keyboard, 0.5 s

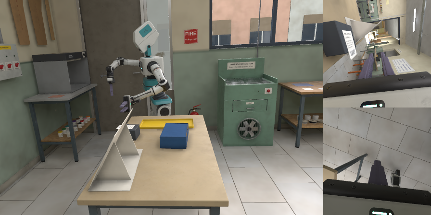R -533 479 2304, 2 98 -20, -10 21 97, 0. L -312 443 1608, -13 -1 -99, 0 -100 1, 25. Base. Camera 1427, -1 27 96, 100 5 0

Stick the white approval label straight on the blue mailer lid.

L> a7 f86 s4 i8 e2 l1
